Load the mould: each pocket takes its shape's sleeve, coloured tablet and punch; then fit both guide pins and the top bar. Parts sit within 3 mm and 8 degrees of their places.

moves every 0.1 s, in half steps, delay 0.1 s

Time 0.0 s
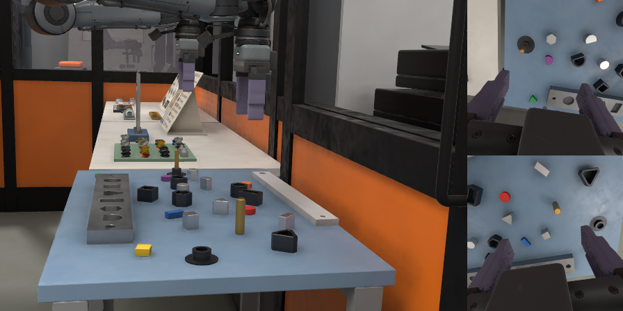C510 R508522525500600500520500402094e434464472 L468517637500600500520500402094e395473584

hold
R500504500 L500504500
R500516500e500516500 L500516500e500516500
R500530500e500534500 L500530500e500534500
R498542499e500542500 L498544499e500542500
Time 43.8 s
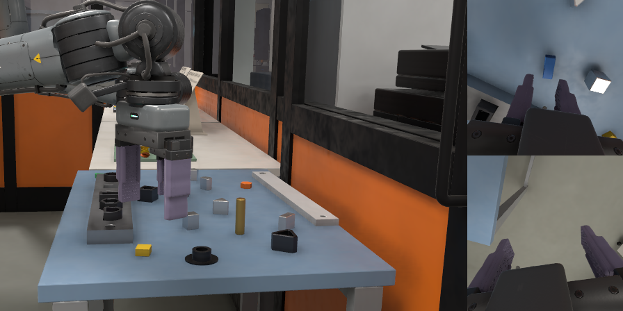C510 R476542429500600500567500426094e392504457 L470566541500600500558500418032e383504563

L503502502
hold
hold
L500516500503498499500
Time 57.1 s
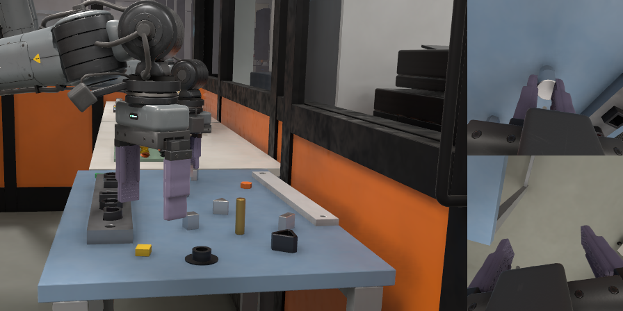C510 R476542429500600500567500426094e392504457 L472559579500600500413500450022e387504565

L455500389500516500500
L453502390500516500500
L453500393499516502500
L456498392499514502500
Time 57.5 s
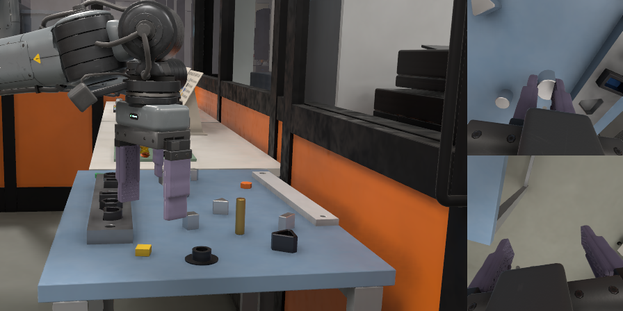C510 R476542429500600500567500426094e392504457 L461559555500600501408500462022e375505560

L457500391498514499500
L455502389498516499500
L454500391499516502500
L460498400499514502500
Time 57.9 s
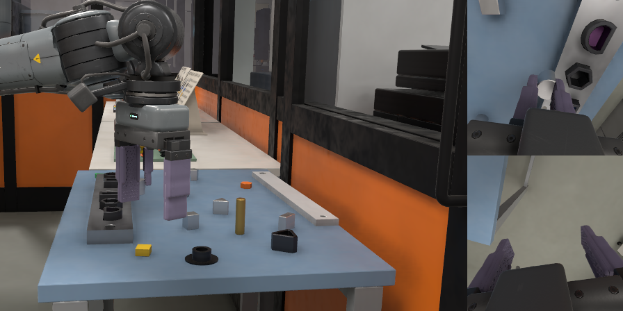C510 R476542429500600500567500426094e392504457 L451559531500600501404500473022e370505561

L466500413499512502500
L474500438500508500500
L484500463498506499500
L494500484
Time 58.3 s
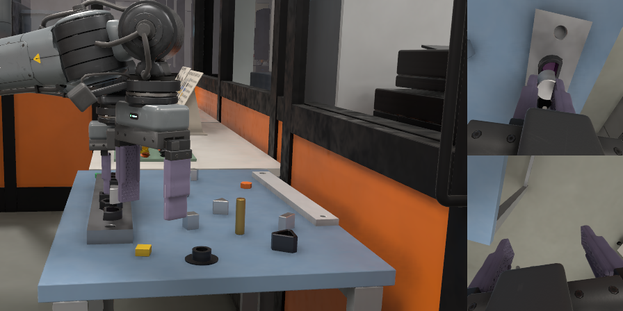C510 R476542429500600500567500426094e392504457 L445559516500600500402500479022e371505561

hold
L500500500
hold
hold
hold
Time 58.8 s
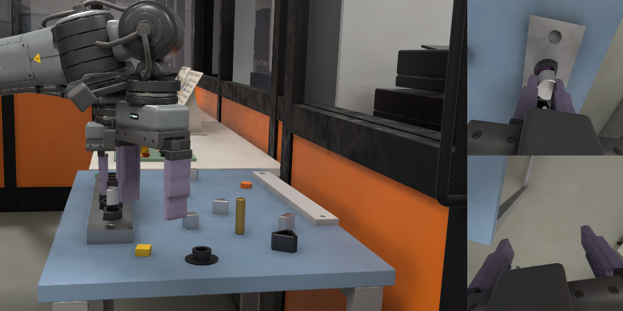C510 R476542429500600500567500426094e392504457 L445559515500600500402500480022e371505561

L502506501502502501500
L501514503
L501518503
L500518500
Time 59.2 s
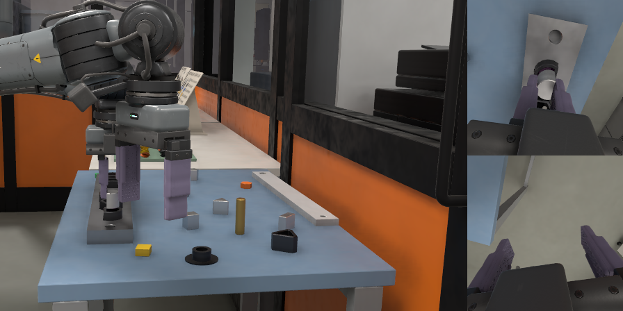C510 R476542429500600500567500426094e392504457 L445562516500600501402500481022e372505562

L501520498
L500520500500500500510
L499512502500500500508
L500504500
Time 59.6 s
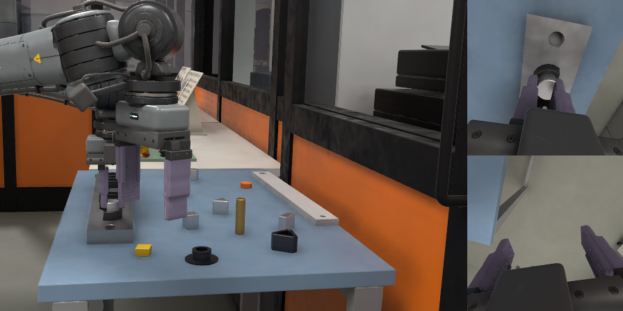C510 R476542429500600500567500426094e392504457 L445566516500600501402500480022e374505565

hold
hold
hold
hold
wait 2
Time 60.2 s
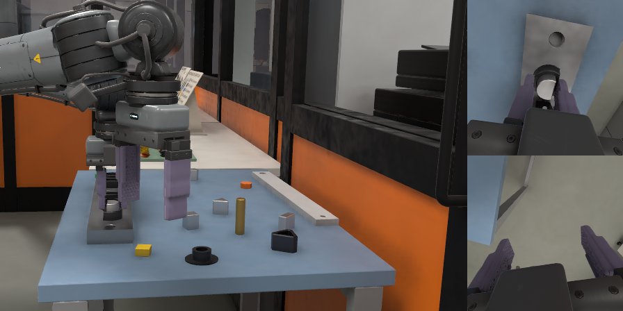C510 R476542429500600500567500426094e392504457 L445566516500600501402500481030e374505565

hold
Le496500507
hold
Le493500510
R500500500500500500464
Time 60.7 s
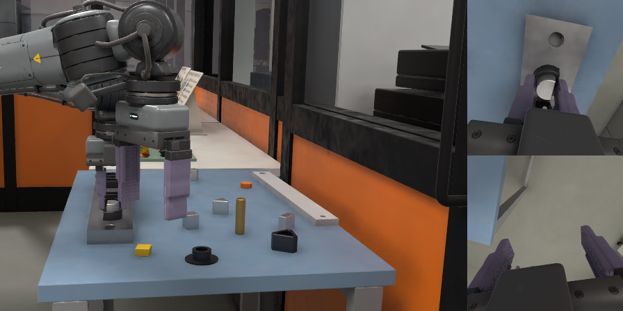C510 R476542429500600500567500426094e392504457 L445566516500600501402500480030e373505566

R511500502 L500488500
R527502503500502500500 L500472500
R555508507500506500500 L500450507500498500500e483500496
R584518514498510499500 L500432519500496500500e476500494
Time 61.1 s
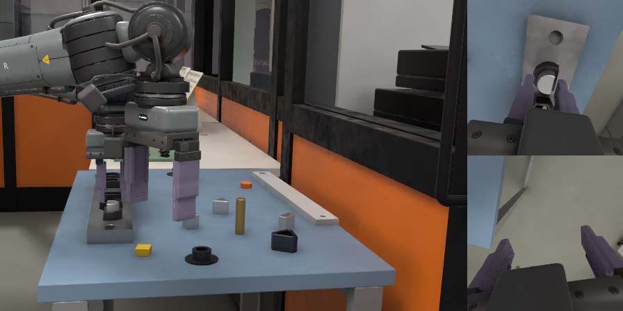C510 R482543430500600500566500425080e397504454 L445559516500600500402500480030e370505565

R605522519498514499500 L497434548500486500500e466498494
R615522518500516500500 L494450582500474500500e455496499
R621512520501514498500 L491470609500468500500e448494507
R623498521501514498500 L489488619502464501500e451492506
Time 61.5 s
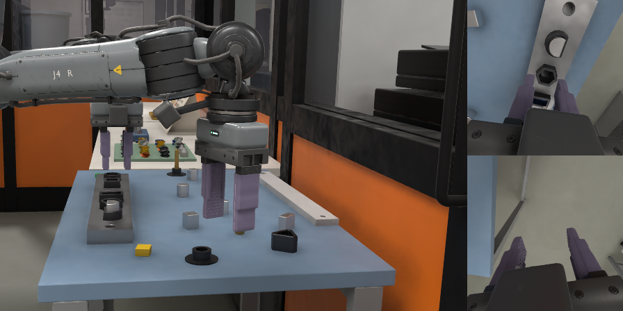C510 R507548434500600500557500418058e418502446 L444548533500600499407500464030e360504564

R611508517501514498500 L489494622503462499500e457490500
R594534514499512497500 L492492622501462498500e465492491
R562546512498508499500 L489490622500462500500e478494483
R533536508500504500500 L489488622502462501500e491496477
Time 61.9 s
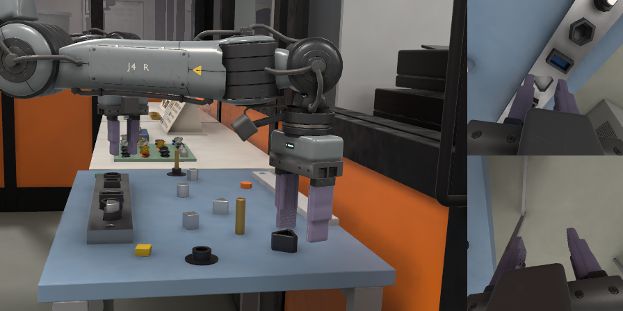C510 R527553437499600499550500413058e437495442 L442546560500600499421500438030e352502562

R518520502501502498500 L489486622502462501500
R506508502 L492486622502462501500
L492488622503462499500
L492490622503462499500
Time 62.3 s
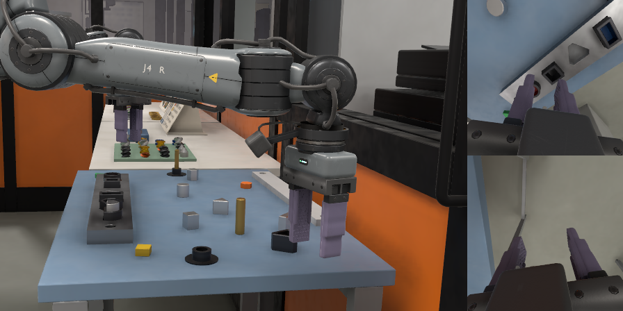C510 R529556437500600500549500413058e439494442 L440543587500600500442500418030e356502556

L493494617500464500500
L494498608500468500500
L494500582502474501500
L497502553502484501500
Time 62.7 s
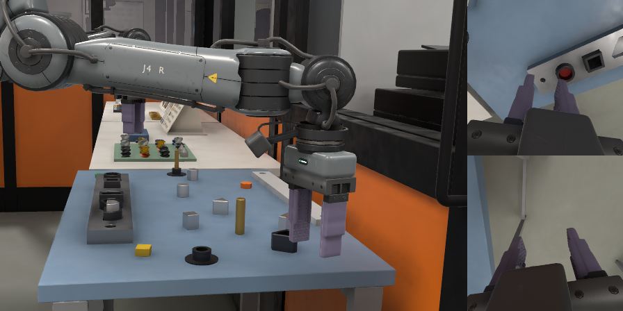C510 R529556437500600500549500413058e439494442 L438542609500600499464499407030e365504558

L499502528503492499500
hold
hold
hold
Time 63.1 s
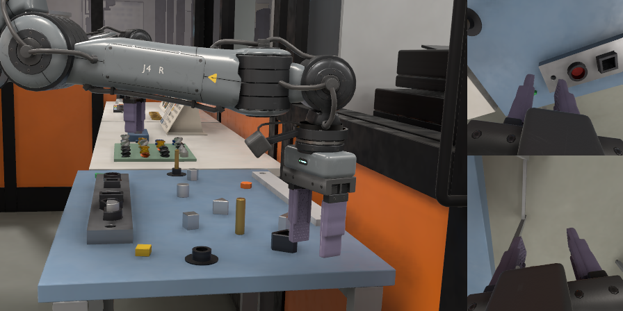C510 R529556437500600500549500413058e439494442 L438542613500600500467500406030e366504560

B499506504
B498519514
B496534525
B494545533
